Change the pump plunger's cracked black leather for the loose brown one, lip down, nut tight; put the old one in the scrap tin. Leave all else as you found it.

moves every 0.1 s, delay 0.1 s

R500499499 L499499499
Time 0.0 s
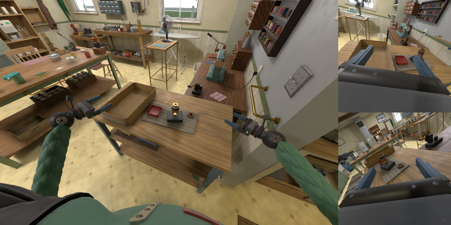C545 R593623367434507575574521563110e666637207 L408604383561507579579501439110e371666232

B495500500
B483500500
R499497497 B467500500
B454500500
B447500500
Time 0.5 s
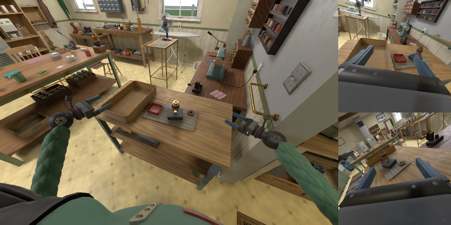C545 R593623365434507575574521563110e666637203 L408604381561507579579501439110e370665229

B444500500
B449500500
B459500500
B473500500
hold
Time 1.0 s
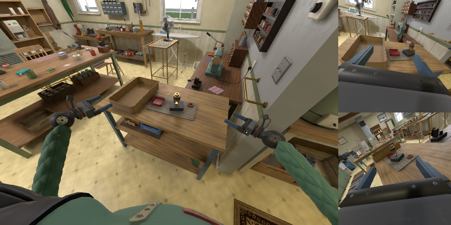C545 R593623368434507575574521563110e666638209 L408604384561507579579501439110e371666235

hold
hold
hold
hold
hold
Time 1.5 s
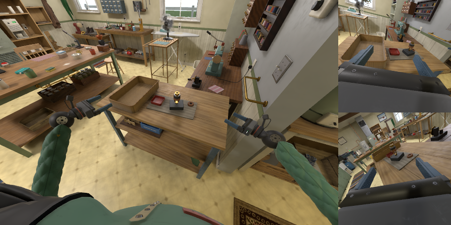C545 R593623366434507575574521563110e666637206 L408605383561507579579501439110e370666232

hold
hold
R498497501510499487500 L510501506501501508500
R497495502520498473500 L523502511502502517500
R496493503527497463500 L535503517503503525500
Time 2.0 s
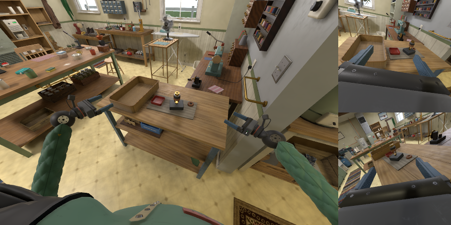C545 R592622367435509575575499566110e666638208 L413605385561513578578511438110e367663236

R496492504530496459500 L541505521503505530496
R496491504532495456500 L546506523503508533500
R496492504532495457500 L546505523503509533496e470469564
R496492503530494458500e512487512 L544504522503511532500e476468567
R496492503528494459500e516483513 L542504520503512530500e483469568
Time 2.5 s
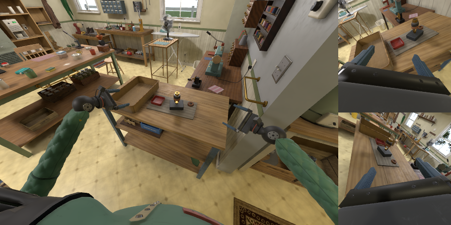C545 R590619370437515576537420547110e669635212 L435609397556541572551552431104e352650263

R496492503528493460500 L540504519502513529500e503482569
R496493502527493461500 L539505519501514527500e524497569
R497493503526492461500 L540504519500515526497e533500568
R497493503526492460500 L541504520500517527500e528489569
R496492503527491458500 L542504520500518527500e529484569
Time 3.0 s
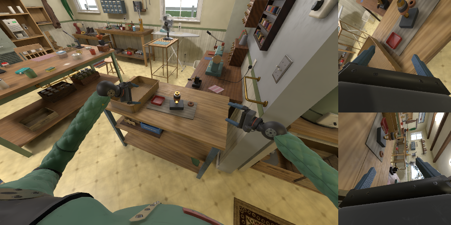C545 R588616372441522578467406501110e677624218 L456612408546565560502567426101e360644296

R495492502527489458500 L542505520499520526500e532482567
R495491503528488456500 L544505520498522525497e535478567
R496491504528488456500 L544504521497523525500e535472564
R496492503527487456500 L543505521496524523493e538471561
R496491503527486454500 L544505521495526523500e542470559
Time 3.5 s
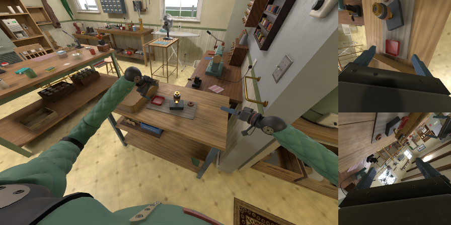C545 R586613374444528578418466453110e686607226 L479615419532585541445552434092e376631329

R495492503526486455500 L543507520494526521492e545471553
R494490503527485454500 L544505520493528520500e549470550
R494490503526484454500 L544506521492528518492e552469546
R495492503525484455500 L543506520491528516500e554470542
R495491503525483455500 L542505520491528515494e554465540
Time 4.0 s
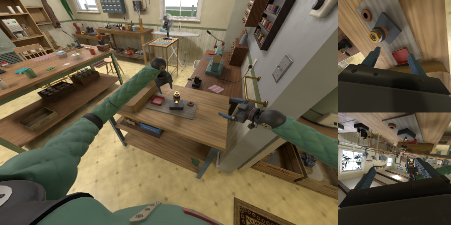C545 R584609376449535579443555439110e691593234 L501620430514597518408519467076e399616353

R495492503525482455500 L539505518491527513500e546456537
R495491503524481454500 L532504515491523510497e536451532
R494491502523481455500 L521502510493516506500e525459523
R494491502523480454500 L513501506496510503500e517469516
R494491503523479454500 L507499504498505501500e512479510
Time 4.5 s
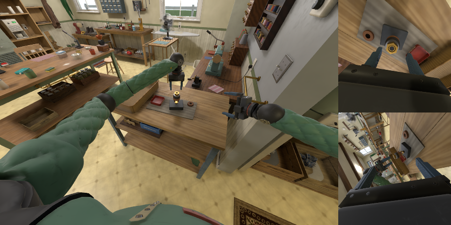C545 R581606378453541578525591467110e692583242 L516622437501600501400501501067e413595366

R495491504522479455500 L503499502499503501500e510486507
R495492504521478455500 Le506489505
R495492504521477454500
R495491504520477455500
R495491503520477456500
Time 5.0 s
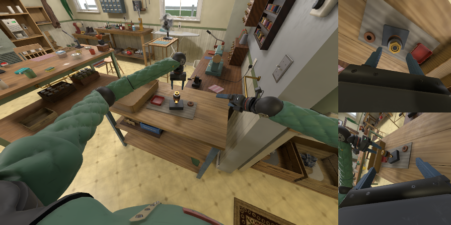C545 R580602380458547578587545520110e693576249 L517622437500600500400500503067e413590368

R495493502517479461500
R496494502513484470500
R498496501507491484500
R499498499502497495500
hold
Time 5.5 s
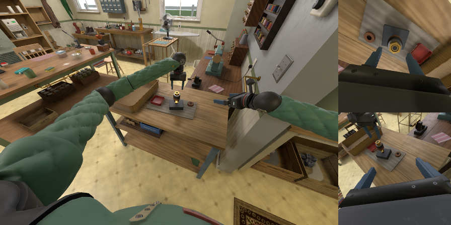C545 R579600381461550577589500545110e693573253 L518622437500600500400500503067e414590368

R498498499
hold
hold
R497497498 L498498498
L498497498
L498497498
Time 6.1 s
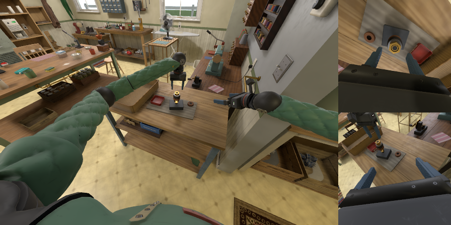C545 R578600381461550577589500545110e693573253 L517622437500600500400500503067e413590368

R498498499
hold
hold
L499505499500500500496
L499512499500500500491
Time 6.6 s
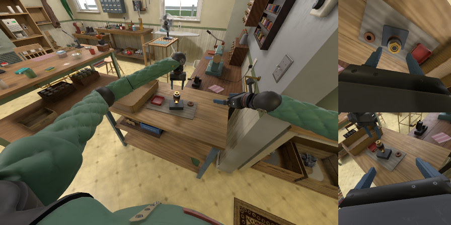C545 R578600381461550577589500545110e693573254 L517623437500600500400500503067e413590368

L499519499
L499521500500499500497
L498519500
L498514499
L499507499
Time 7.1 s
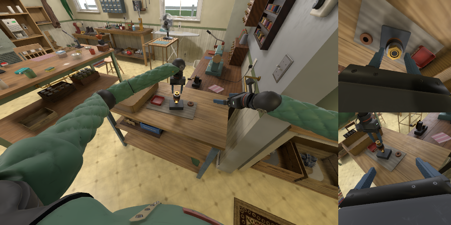C545 R578600381461550577589500545110e693573254 L517633437499600500400499502055e413594366

hold
hold
hold
L499499499500500499460
L498499499500500499460
L498499499500500500460
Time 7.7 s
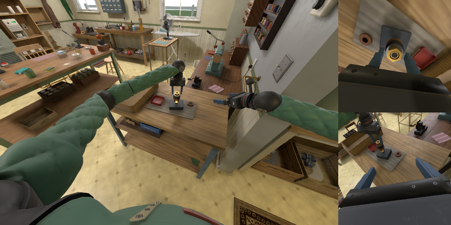C545 R578600381461550577589500545110e693573254 L517634437500600500400500502047e413595366

L499498499500500500460
L499498499500500500490
L499498499500500500490
L498498499500497500490
L498498499500479500500
L498498499500458500500
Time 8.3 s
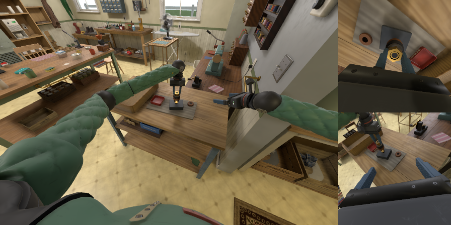C545 R578600381461550577589500545110e693573254 L517634437500600500400500493035e413595366

L498498499500446500500
L498498499500446500500e514515497
L498498499500447500500
L498498499500447500500
L498498499500446500500e515516497
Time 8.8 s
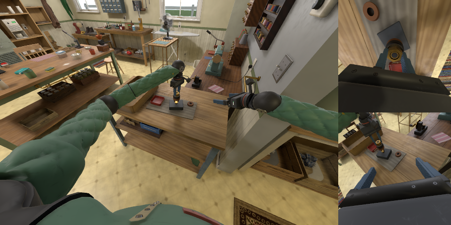C545 R578600381461550577589500545110e692573254 L517634437500600500449500414035e416602364

L498498499500446500500
L498498499500445500500
L498498498500445500500e518517495
L498498498500445500500
L498498498500445500500
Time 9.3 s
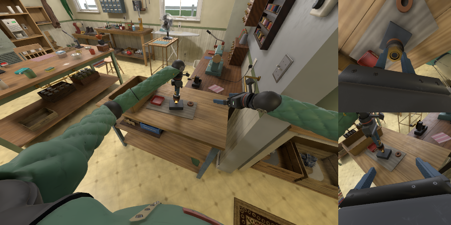C545 R578600381461550577589500545110e692573253 L517634437500600500542500409035e420611361

L498498498500446500500e520518494
L498498498500446500500
L498498498500445500500
L498498498500445500500e524517493
L498498498500446500500
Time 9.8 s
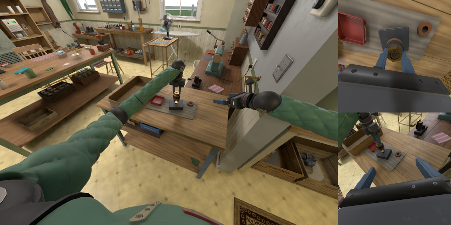C545 R578600381461550577589500545110e692573253 L517633437500600500598500482035e428620357

L498498498500445500500
L499498498500445500500e519510495
L499498498500446500500e512503499
L499498498500447500500e507499501
L498498498500445500500e505498502
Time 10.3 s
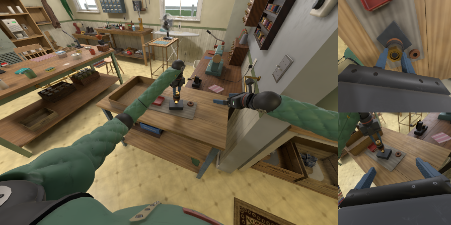C545 R578600381461550577589500545110e692573254 L517633437500600500571500571035e433626354

L498498498500445500500e505498502
L499498498500446500500e505497502
L499498498500447500500e505497502
L499498498500449500500e505497502
L499498498500467500500
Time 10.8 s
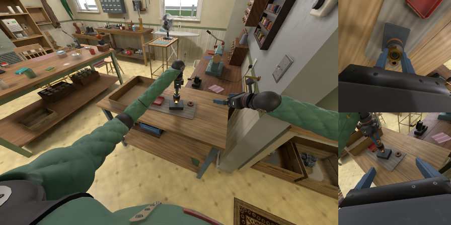C545 R578600381461550577589500545110e692573254 L517633437500600500483500598035e434626354

L499498499500487500500
hold
hold
L499498499500500500516
hold
hold
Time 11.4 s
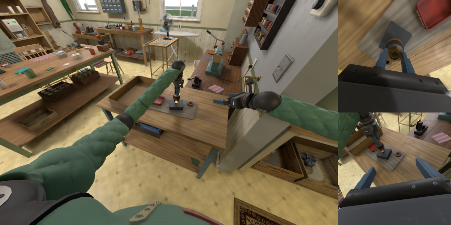C545 R578600381461550577589500545110e692573254 L517633437500600500471500596036e434626354

hold
L499499499500504500500e498492505
L500498499500524500500e477469517
L499497499500545500500e458444527
L497497499500556499500e455429530
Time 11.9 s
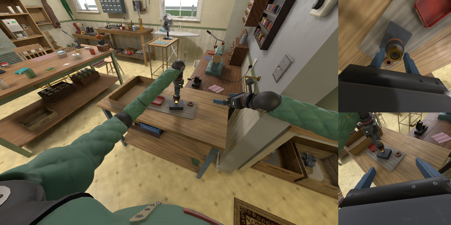C545 R578600381461550577589500545110e692573254 L517633437499600500493500600051e424615360

L497498499499558499500e469440522
L498498499499559499500
L500498499499559499500
L500498499500559499500
L499498499500558499500
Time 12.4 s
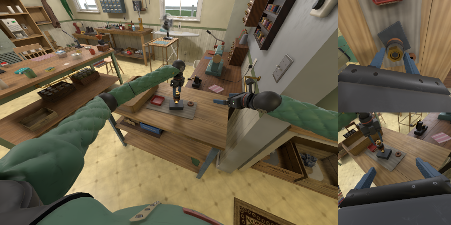C545 R578600381461550577589500545110e693573254 L517633437499600500582501557051e414595366

L498498499500559499500
L498498499500558499500
L499498499500558500500
L499498498500558500500
L499498499500558500500
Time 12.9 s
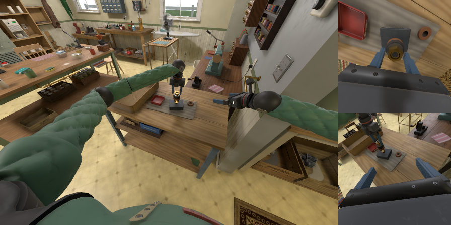C545 R578600381461550577589500545110e693573254 L517633437500600500590500457051e411588368

L499498499500557499500
L499499499500557499500
L498498499500559500500
L499498499500559500500
L499498499500560500500
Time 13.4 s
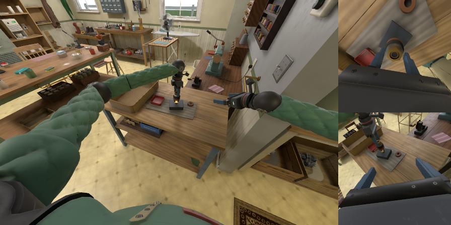C545 R578600381461550577589500545110e693573254 L517633437500600500511500401051e410582369

L499498499500559500500
L499498499500559500500
L499499499500558500500
L499498499500557499500
L499498499499558500500e508499502
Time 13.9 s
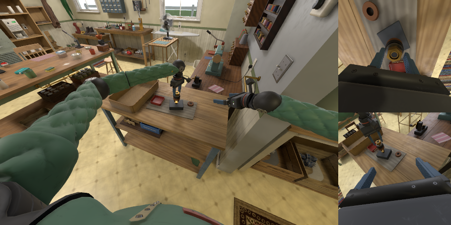C545 R578600381461550577589500545110e693573254 L517633437500600500419500442051e409577370

L499498499500555500500
L499499499500545500500
L499498499500531500500
L499498499500519500500
L499498499500512500500
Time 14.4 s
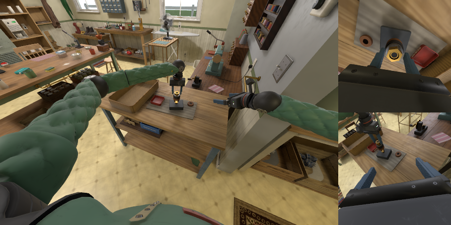C545 R578600381461550577589500545110e693573254 L517633437500600500401500516051e409575370

L499499499500506500500
hold
hold
L499498499500500500460
L499498499500500500460
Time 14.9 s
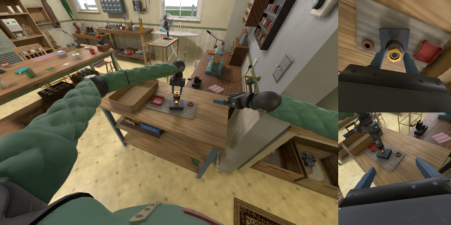C545 R578600381461550577589500545110e693573254 L517633437500600500403500523051e409575370

L499498499500500500460
L498498499500500500464
L499498499500496500500
L499498499500478500500
L499498499500459500500
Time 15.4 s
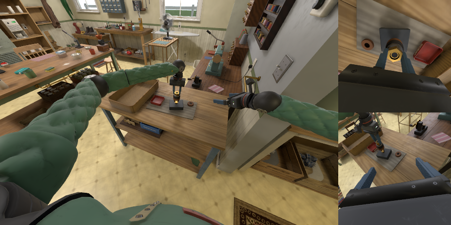C545 R578600381461550577589500545110e693573254 L517633437500600500401500512035e409575370

L499498499500448500500
L498498499500446500500
L498498499500446500500
L498498499500445500500
L498498499500446500500
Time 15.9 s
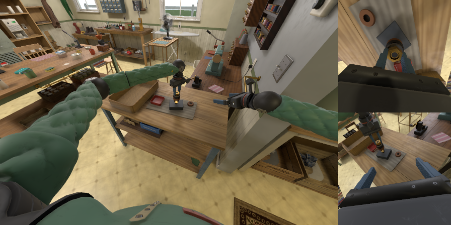C545 R578600381461550577589500545110e693573253 L517633437500600500432500427035e409579370

L498498499500445500500
L498498499500444500500
L498498499500446500500
L498498498500446500500
L498498498500446500500e510514499
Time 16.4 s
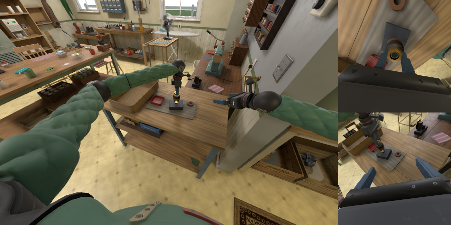C545 R578600381461550577589500545110e693573253 L517633437500600500523500403035e410583369

L498498498500446500500
L498498498500446500500
L498498498500445500500
L498498498500446500500
L498498498500446500500
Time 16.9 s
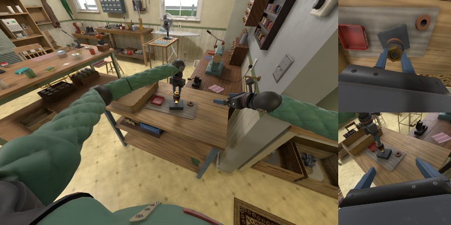C545 R578600381461550577589500545110e693573253 L517633437500600500593500464035e411589367

L498498498500445500500
L498498498500445500500
L499498498500445500500e514516498
L499498498499446500500
L499498498499446500500
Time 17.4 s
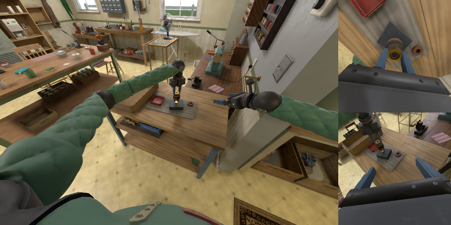C545 R578600381461550577589500545110e693573253 L517633437500600500582500557035e413595366

L499498498500445500500
L499498498500445500500
L499498498499445500500
L499498498499447500500
L499498498500457500500
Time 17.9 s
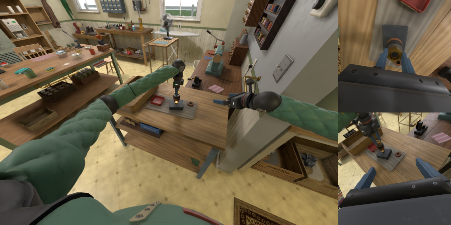C545 R578600381461550577589500545110e693573253 L517633437500600500500500600035e416602364

L499498498500469500500
L499498499499476500500
L499498499500477500500e517516496
L499498499500480500500e526531490
hold
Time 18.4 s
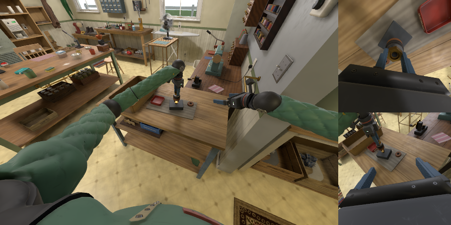C545 R578600381461550577589500545110e693573253 L517633437500600500455500589035e421611361

L499498499500497499500
hold
hold
L499499499500500500516
hold
hold
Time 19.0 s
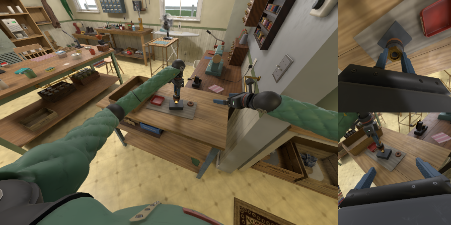C545 R578600381461550577589500545110e693573254 L517633437500600500452500588039e422613360

hold
L499498499500509500500
L499498499500530500500
L499498499500549499500
L499498499500557499500e490472511
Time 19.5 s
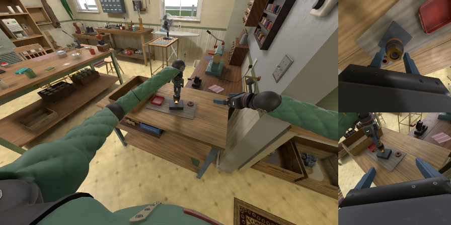C545 R578600381461550577589500545110e693573254 L517633437500600500478500597051e420609362

L498498499500558500500
L498497499500557500500
L499499498500558500500
L499498499500558500500
L499498499500558500500
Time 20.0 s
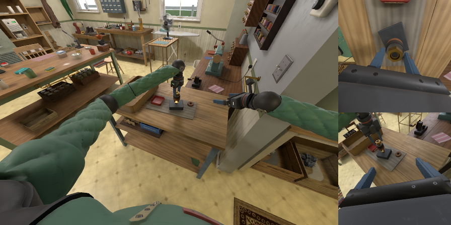C545 R578600381461550577589500545110e693573254 L517633437500600500573500568051e414598365

L499498499499558499500
L499498499499559499500
L499498499500559500500
L499498499501558500500
L499498499500558499500
